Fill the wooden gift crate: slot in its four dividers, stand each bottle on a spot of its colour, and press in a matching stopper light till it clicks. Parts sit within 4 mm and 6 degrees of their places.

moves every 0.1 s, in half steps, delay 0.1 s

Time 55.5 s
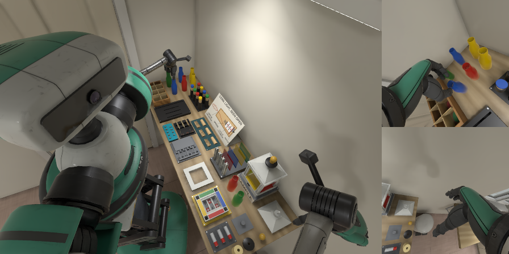C551 R584626277501600500600499499096t515488623i521606624m504606625r487607622l472604602e500581215 L472687504500600499515499401031t515476624i523430626m506430625r490460566l478461560e415643419

hold
hold
hold
hold
L501512498
L499526497
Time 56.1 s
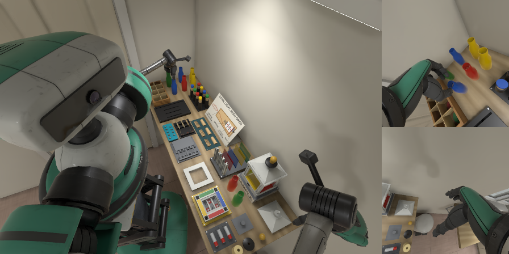C551 R584626277501600500600499499096t515488623i521606624m504606625r487607622l472604602e500581215 L472688504500600500515500401032t515476624i523430626m506430625r490460566l478461560e414644419

L499530497
L501528498t500497500i500503500m500503500
L500520500t500495500i500505500m500505500
L500512500t500495500i500505500m500505500
L500506500t500495500i500506500m500505500
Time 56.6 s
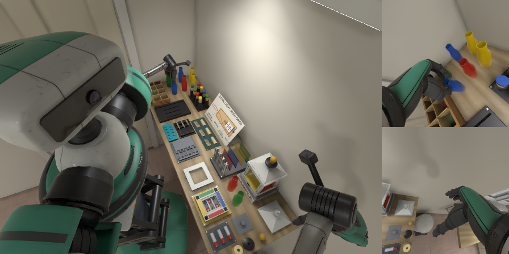C551 R584626277501600500600499499096t515488623i521606624m504606625r487607622l472604602e500581215 L472694503500600500515500401023t515472624i523434626m506434626r490460566l478461560e415645418

Lt500496500i500506500m500505500
Lt500501500i500501500m500501500
Lt501494498i500502498m500503498r500500499l501500499
L498496499t502486496i499505498m500505497r500500497l501500497
L496472498t502482495i499507498m500507497e490488503
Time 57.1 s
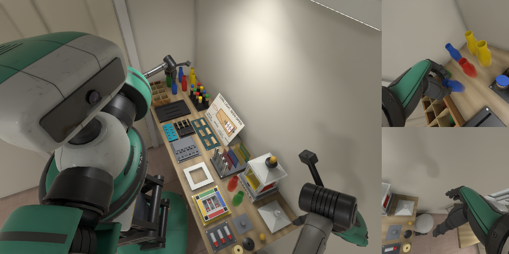C551 R584626277501600500600499499096t515488623i521606624m504606625r487607622l472604602e500581215 L472694503500600500515500401019t515470624i524436625m506436625r490460565l479461559e415646418

L491446494500502500500i499508498r500500497
L476430486500506500500i499509497m500508497r500500497l501499497
L456428476500510500500
L436434465500514500500r500500497
L422446458500518500500i498508498r500499497l500500498e441504444
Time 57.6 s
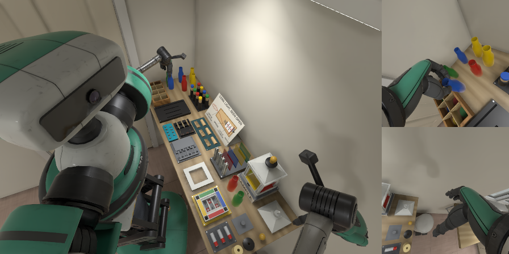C551 R584626277501600500600499499096t515488623i521606624m504606625r487607622l472604602e500580215 L463677498500600500508500400018t515469624i524437625m507436625r490460561l479460555e405643413

L413466454500520500500e446516426
L411486453500522500500r500499497l500500498e451514419
L424502458499518502500e470522425
L442512468499514502500e485524440
L470510483r500499499l500499499
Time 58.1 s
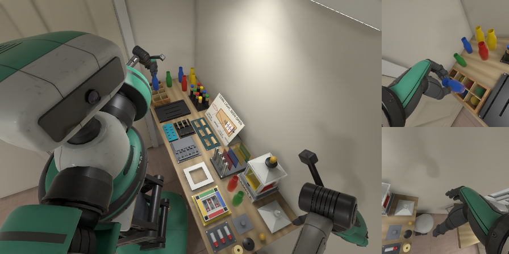C551 R584626277501600500600499499096t515488623i521606624m504606625r487607622l472604602e500581215 L442674487500600501491501400018t515469624i524437625m507436625r490459557l479460552e395648394

L491504496500502500500
hold
Lr499499499l500499499
hold
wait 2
L503514499498500499500
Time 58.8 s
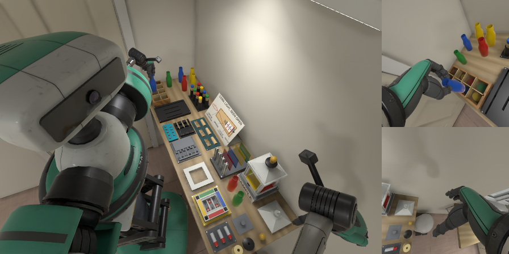C551 R584626277501600500600499499096t515488623i521606624m504606625r487607622l472604602e500581215 L440674487500600501490501401018t515469624i524437625m507436625r489457556l478458551e394648392

L503530499
L501544498499500497500
L500554500
L500556500
L501552498
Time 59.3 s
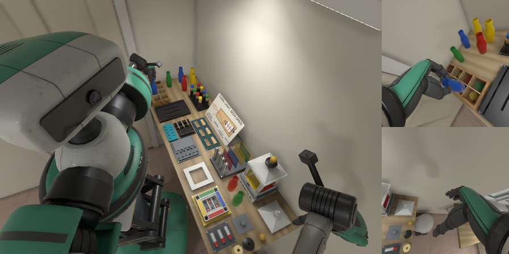C551 R584626277501600500600499499096t515488623i521606624m504606625r487607622l472604602e500581215 L441685486501600499490500401018t515469624i524437625m507436625r489457556l478458551e396651389

L499540497
L498526499t500488496i499506498m499506498
L500514500t500496499i500502499m500502499
Lt500501500i500499500m500499500
Lt500501500i500498500
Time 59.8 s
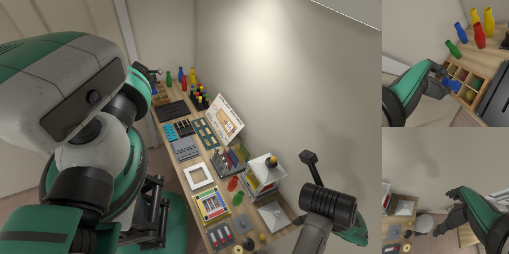C551 R584626277501600500600499499096t515488623i521606624m504606625r487607622l472604602e500581215 L441693486501600500490500401019t515470624i524436625m506436625r489457556l478458551e397653388

Lt500502500i500498500m500498500
Lt500502500i500498500m500497500
Lt500505500i500495500m500495500r500501501l500501501
L500500500r501503503
Lr500502506l501502505
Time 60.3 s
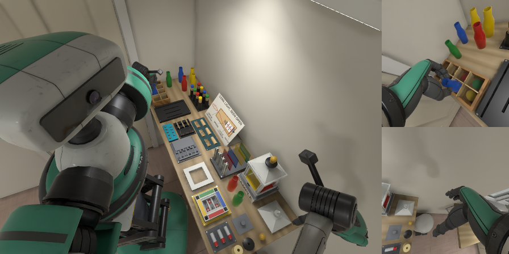C551 R584626277501600500600499499096t515488623i521606624m504606625r487607622l472604602e500581215 L441693486501600500490500401029t515475624i524431625m506431625r490459557l478459552e397653388

L500496500r500501505l501501503
L502480501l501501506
L507464505500502500500r500500502
L521460513500508500500r500500502l500501504
L537464520500512500500r500500502l500500502
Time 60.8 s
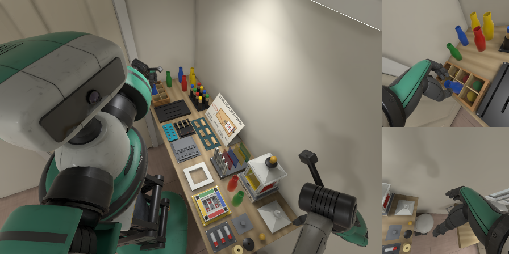C551 R584626277501600500600499499096t515488623i521606624m504606625r487607622l472604602e500581215 L443687487501600500487500401032t515476624i524430625m506430625r490460563l478461558e397652391

L556474532500518500500r500500502
L574486541499524502500r500500502
L583494547500526500500r500500502
L586500548500528500500
L586506548502528501500
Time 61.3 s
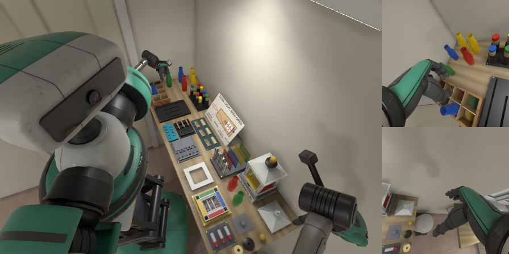C551 R584626277501600500600499499096t515488623i521606624m504606625r487607622l472604602e500581215 L462684498500600499466499406032t515476624i524430625m506430625r490460566l478461559e406648408

L586508548502528501500e550478563
L587508546503528499500e555476561
L585508545503526499500e559476556
L570508539501522498500
L553506530500516500500
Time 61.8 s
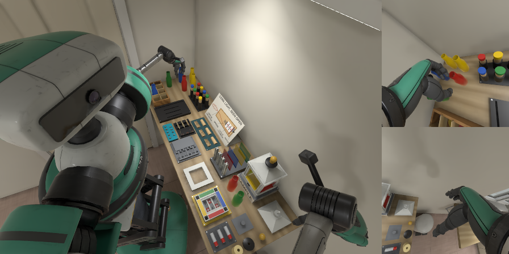C551 R584626277501600500600499499096t515488623i521606624m504606625r487607622l472604602e500581215 L485686510500600499444499417032t515476624i524430625m506430625r490460566l478461559e421642424

L528502516502508501500
hold
L498500499501500498500
hold
hold
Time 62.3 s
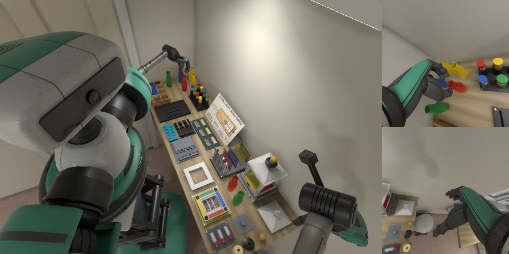C551 R584626277501600500600499499096t515488623i521606624m504606625r487607622l472604602e500581215 L488686512500600499441499419032t515476624i524430625m506430625r490460566l478461559e424641426

hold
hold
hold
hold
L499514497
L501526498
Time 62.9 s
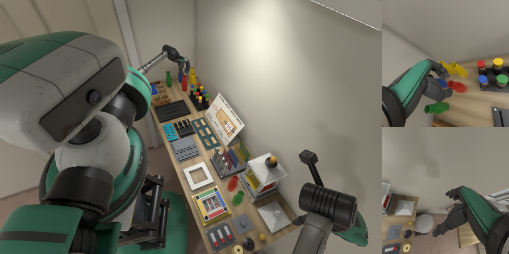C551 R584626277501600500600499499096t515488623i521606624m504606625r487607622l472604602e500581215 L489687512500600500441500419032t515476624i524430625m506430625r490460566l478461559e424641425

L500530500
L500528500t500498500i500503500m500503500
L500520500t500496500i500505500m500505500
L500512500t500496500
Lt500496500i500505500m500505500
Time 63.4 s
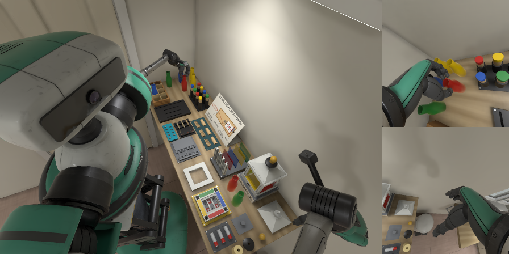C551 R584626277501600500600499499096t515488623i521606624m504606625r487607622l472604602e500581215 L489694512500600499441499419026t515474624i524433625m506433625r490460566l478461559e425643425

Lt500496500i500505500m500505500
Li500505500m500505500
Lt500501500i500505500m500499500
L498496499t500499500i500501500m500501500
L496474498t500492498i499502499m500504498r500500499
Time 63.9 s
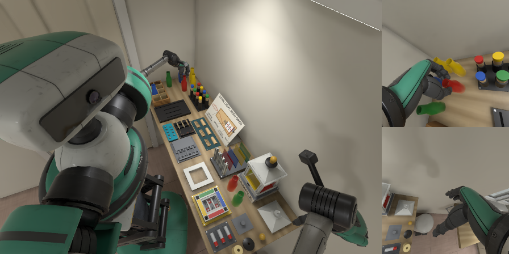C551 R584626277501600500600499499096t515488623i521606624m504606625r487607622l472604602e500581215 L489694512500600499441499419021t515473625i524439626m506436626r490460566l478461559e425643425

L490450498t501485496i499505498m500508497r500500497l501500497
L472436499
L450436497r500500497
L427442494t501487496i499506498r500500497l501500498
L412450492t501485496i498507498m499508497l501500498
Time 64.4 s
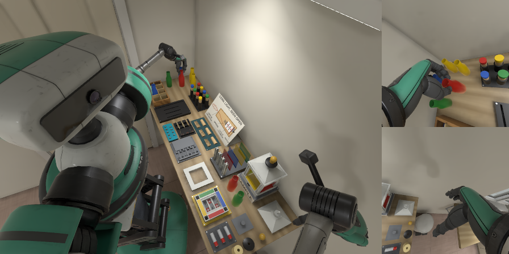C551 R584626277501600500600499499096t515488623i521606624m504606625r487607622l472604602e500581215 L480680512500600500441500419018t515471624i524439625m507437625r490460563l479461557e417641423

L403460493t501483495i498508497m499509496r500500497l500500498
L399470493r500500497l500500498e452494474
L397480493500500500500t502483495l500500498e454494470
L395488492r500499497l500499498
L395498492
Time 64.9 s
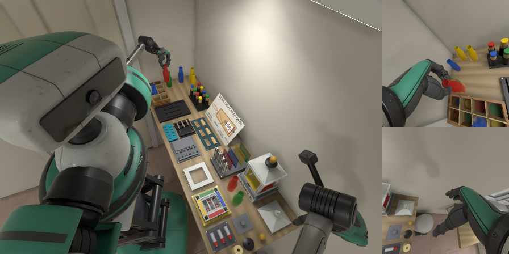C551 R584626277501600500600499499096t515488623i521606624m504606625r487607622l472604602e500581215 L456672510500600500441500419018t515471624i524439625m506437625r490460559l479460554e407640417

L399508493
L416514494m500509497r500499499l500499499
L437516496
L467510497
L489502500r500499499l500499499
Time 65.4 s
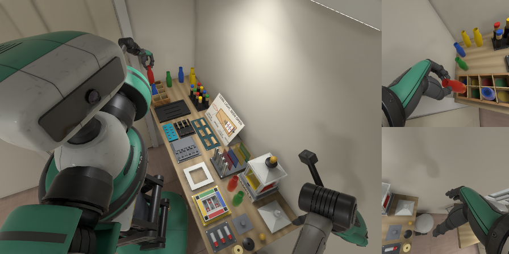C551 R584626277501600500600499499096t515488623i521606624m504606625r487607622l472604602e500580215 L431674509500600500441500419018t515471624i524439625m506437625r490459557l478459552e400641410

hold
hold
hold
hold
hold
L503514499503498503500
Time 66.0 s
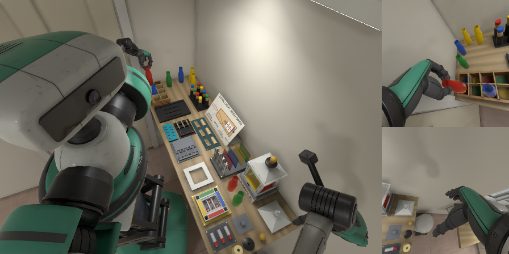C551 R584626277501600500600499499096t515488623i521606624m504606625r487607622l472604602e500580215 L430674509500600500441500419018t515471624i524439625m507437625r490458556l478458551e400641410

L504530500506498507500
L504544500
L502552501
L498556499502500501500
L499554497
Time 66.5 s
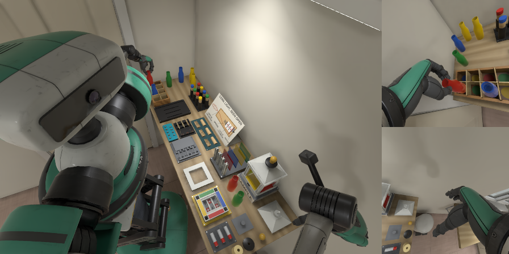C551 R584626277501600500600499499096t515488623i521606624m504606625r487607622l472604602e500580215 L431686509497600503442500419018t515471624i524439625m507437625r490458556l478458551e402645407

L500540500
L500526500t501487496i499506498m499507497r500499500
L500512500t500496499i500502499m500502499
L498506499t500501500i500499500m500499500r500501500
Lt500501500r500501500
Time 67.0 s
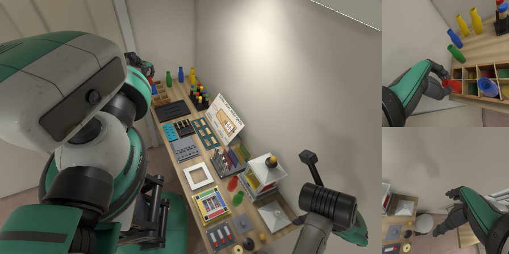C551 R584626277501600500600499499096t515488623i521606624m504606625r487607622l472604602e500580215 L431693509497600503442501419020t515472624i524439625m506436625r490457556l478458551e403647407

Lt500502500i500498500m500498500
L500502500t500502500i500497500m500498500
Lt500505500i500493500m500493500r500500501l500501501
Lt500504500m500495500r500501504l501503503
Lt500502500i500495500l501502506
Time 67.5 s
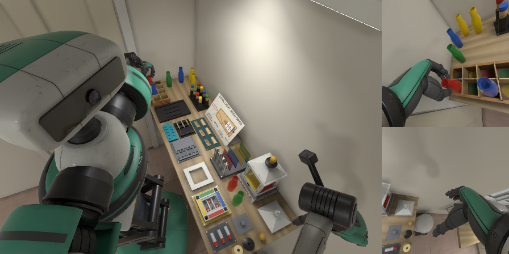C551 R584626277501600500600499499096t515488623i521606624m504606625r487607622l472604602e500580215 L431693509497600503442501419030t515477624i524432625m506430626r491459557l478459552e403647407

L500494500r500501507l500501504
L504480502l500500502
L509464504500498500500l500500502
L521462511498494499500r500500502
L537470520499490497500r499500502
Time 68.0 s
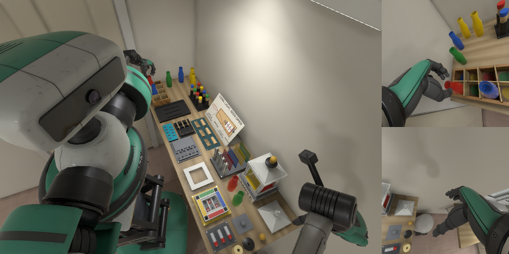C551 R584626277501600500600499499096t515488623i521606624m504606625r487607622l472604602e500580215 L433687510497600502443500418032t515477624i524430625m506430625r491460564l478460557e403645408

L560484529499486497500l500500502
L576492537499482497500
L585500541497480497500r500500501
L587506542496480498500
L574506536498482499500
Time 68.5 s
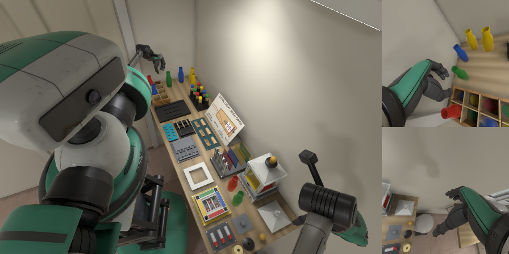C551 R584626277501600500600499499096t515488623i521606624m504606625r487607622l472604602e500580215 L453686519499600499458499409032t515477624i524430625m506430625r490460566l478460559e414643419

L554504526501486498500l501501501
L527502513501492498500
L507500503
hold
hold
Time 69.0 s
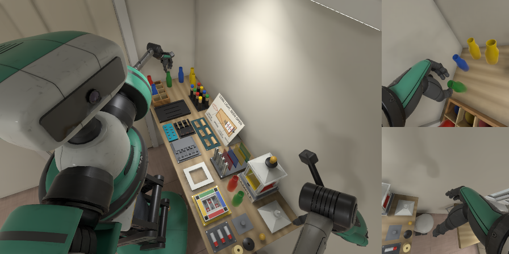C551 R584626277501600500600499499096t515488623i521606624m504606625r487607622l472604602e500580215 L461687523500600499464499407032t515477624i524430625m506430625r490460566l479461560e420642423

hold
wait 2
L500512500
L499524502
L499530502
L502528501t500498500i500502500m500503500
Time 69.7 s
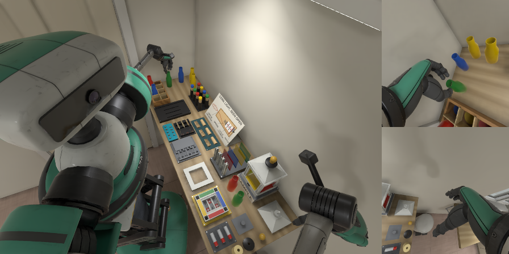C551 R584626277501600500600499499096t515488623i521606624m504606625r487607622l472604602e500580215 L461689523500600499464499407032t515477624i524430625m506430625r490460566l479461560e420643423

L500520500t500495500i500504500m500505500
L500510500m500505500
L501504498t500496500i500504500m500506499
Lt500496500i500504500m500506500
L500500500t500499500i500504500m500501500
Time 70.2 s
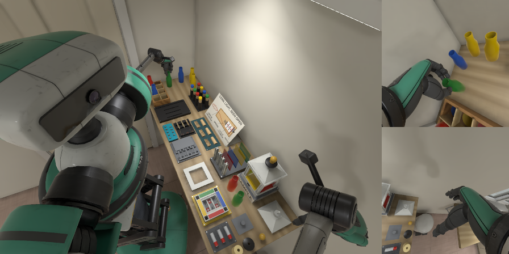C551 R584626277501600500600499499096t515488623i521606624m504606625r487607622l472604602e500580215 L461694523500600499464500407022t515472624i524435625m506436625r490460566l479461560e422644422

Lt500501500i500504500
L498496499t500498499i499500500m500502499
L497470497t501491498i499502499m500506498r500500498l500500499
L492438493500502500500t501485496i499504498m500508497r500500497l501500497
L477416478500506500500t501487497
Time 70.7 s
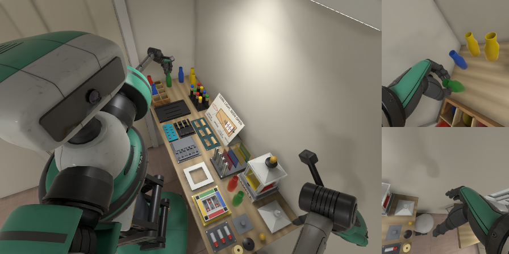C551 R584626277501600500600499499096t515488623i521606624m504606625r487607622l472604602e500580215 L460690523500600500464500407020t515472624i524436625m507437625r490460566l479461559e419643422

L462410461500512500500t501487497i499505499r500500497l501499497e446488480
L448416448500516500500t501486496i499506498m499508497r500500497l501500497
L440424441500518500500t501484495i499507498
L436436435498518499500i499508498m499509497r500500497l500500498
L436448435498520499500t500484495r500500497l500500498
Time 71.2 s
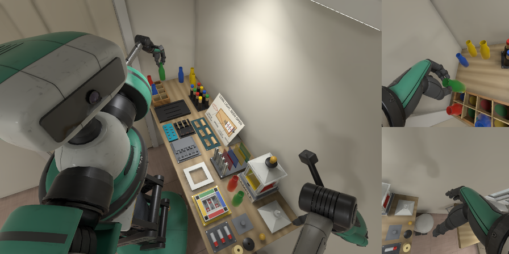C551 R584626277501600500600499499096t515488623i521606624m504606625r487607622l472604602e500581215 L448668510500600501452501412018t516470624i524437625m506438625r490460561l479461555e404642413

L445468443498518499500l500500498
L457490457498512499500r500499497l500499498
L471518471499508502500
L483542484499506502500
L492556493
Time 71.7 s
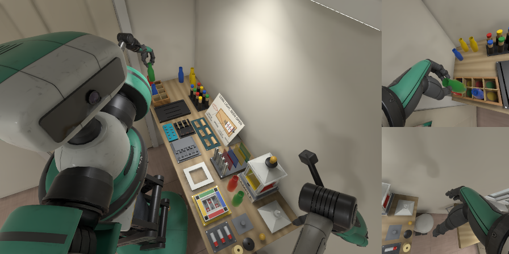C551 R584626277501600500600499499096t515488623i521606624m504606625r487607622l472604602e500581215 L437664499500600500442500418018t516470624i524437625m506438626r490459558l479460552e398643405

L497556497m500509496r500499499l500499499
L500534500
L500512500
Lr499499499l500499500
hold
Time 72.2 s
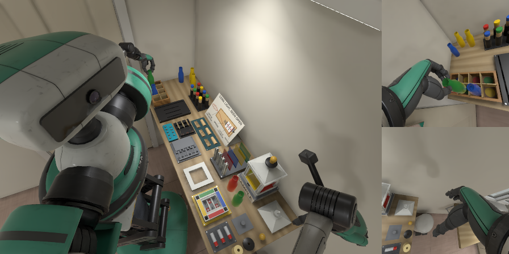C551 R584626277501600500600499499096t515488623i521606624m504606625r487607622l472604602e500581215 L436674498500600500441500419018t516470624i524437625m506438625r490458557l478459551e399647402

hold
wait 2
L500514500503500499500t499485495r500499500
L498530499
L498544499
L501552498
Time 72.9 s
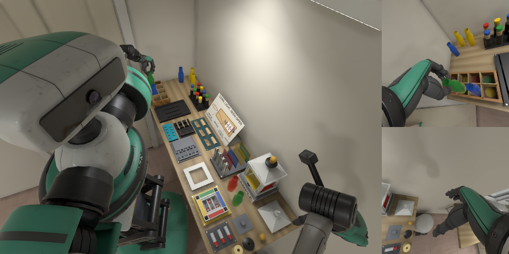C551 R584626277501600500600499499096t515488623i521606624m504606625r487607622l472604602e500581215 L435679498500600501441501419018t515470624i524437625m506438625r490457556l478458551e400649400

L501554498
L500552500
L500540500
L501526498t500488497i499505498m500507497
L501512498t500496499i500502499m500502499
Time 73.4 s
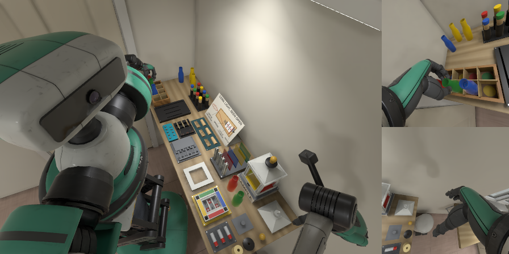C551 R584626277501600500600499499096t515488623i521606624m504606625r487607622l472604602e500581215 L436692498500600501441501419018t515470624i524437625m506438625r490457556l478458551e402652398

L498504499t500501500i500499500m500499500
L498502499t500501500i500499500m500499500
Lt500502500i500498500m500498500
Lt500502500i500497500m500498500
Lt500505500i500494500m500493500r500501501l500501501
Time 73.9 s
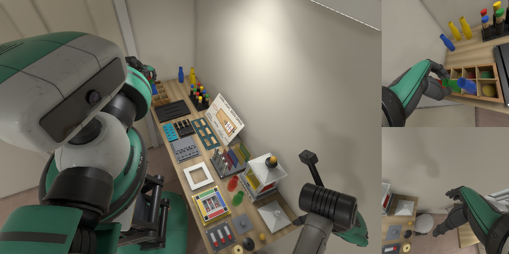C551 R584626277501600500600499499096t515488623i521606624m504606625r487607622l472604602e500581215 L436693497500600501441501419022t515473624i524436625m506436625r490457556l478458551e402653397

Lt500504500m500494500r500502504l500500503
Lt500502500m500496500r500501503l500501504
L500496500r500501507l501502506
L503478503r500501505
L508460507503498499500r500501505l501501502
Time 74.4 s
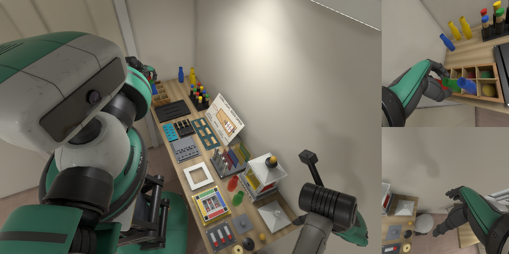C551 R584626277501600500600499499096t515488623i521606624m504606625r487607622l472604602e500581215 L436692497500600501441501419032t515476624i524430625m506430626r490459562l478460556e402652398

L522458520505496498500r500500502l500500502
L539466531505494498500r500500502
L558478548508492497500
L571490559510488496500
L579498567513488495500
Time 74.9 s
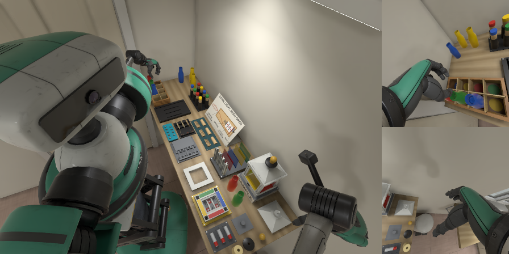C551 R584626277501600500600499499096t515488623i521606624m504606625r487607622l472604602e500581215 L446684506503600507446507416032t515476624i524430625m506430626r490460566l478460559e408651406

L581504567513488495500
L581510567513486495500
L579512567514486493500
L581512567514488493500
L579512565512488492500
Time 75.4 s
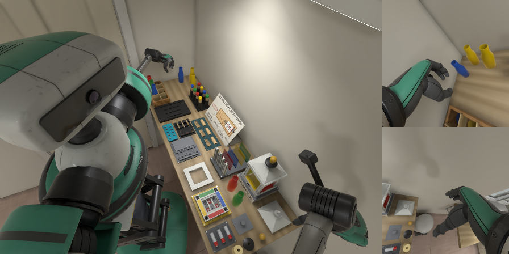C551 R584626277501600500600499499096t515488623i521606624m504606625r487607622l472604602e500581215 L468686525507598518458519412032t515476624i524430625m506430626r490460566l478460559e425650419

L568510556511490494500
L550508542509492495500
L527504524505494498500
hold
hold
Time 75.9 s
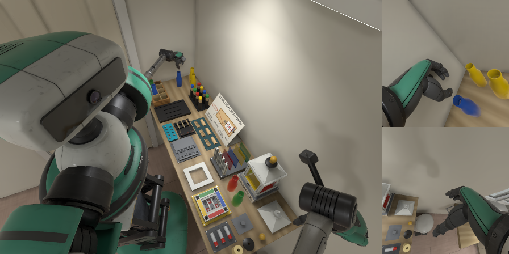C551 R584626277501600500600499499096t515488623i521606624m504606625r487607622l472604602e500581215 L481688537509596525465527410032t515476624i524430625m506430626r490460566l478460559e436646425

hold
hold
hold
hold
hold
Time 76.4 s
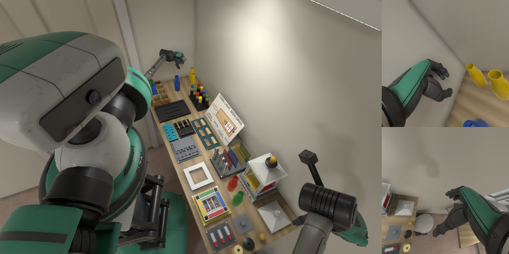C551 R584626277501600500600499499096t515488623i521606624m504606625r487607622l472604602e500581215 L481688537509596525465527410032t515476624i524430625m506430626r490460566l478460559e436646425

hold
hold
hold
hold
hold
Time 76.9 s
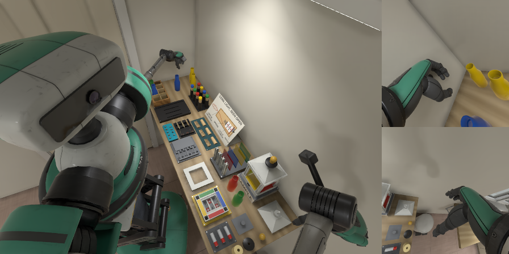C551 R584626277501600500600499499096t515488623i521606624m504606625r487607622l472604602e500581215 L481688537509596525465527410032t515476624i524430625m506430626r490460566l478460559e436646425

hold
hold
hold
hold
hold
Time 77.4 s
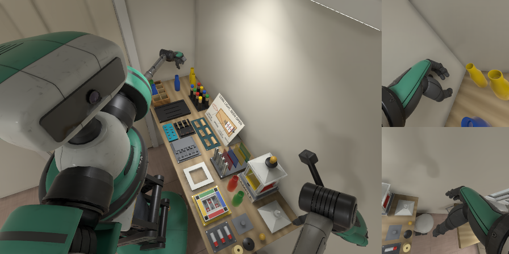C551 R584626277501600500600499499096t515488623i521606624m504606625r487607622l472604602e500581215 L481688537509596525465527410032t515476624i524430625m506430626r490460566l478460559e436646425

hold
hold
hold
L496494472492500503500
L490488444483500506500
L485486420475500509500
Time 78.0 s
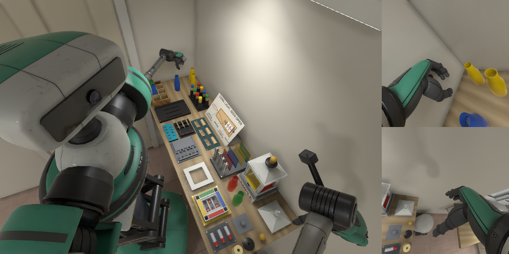C551 R584626277501600500600499499096t515488623i521606624m504606625r487607622l472604602e500581215 L480687531507598520465521409032t515476624i524430625m506430626r490460566l478460559e433649422

L481488408472500510500
L484498418475500509500
L487508436477500508500
L493508465
hold
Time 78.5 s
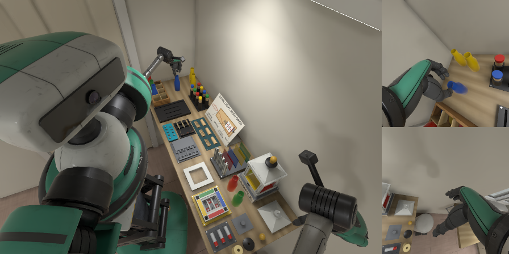C551 R584626277501600500600499499096t515488623i521606624m504606625r487607622l472604602e500581215 L477686512500600501464501407032t515476624i524430625m506430626r490460566l478460559e426653417

hold
hold
hold
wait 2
L498512504498500499500
L498524510
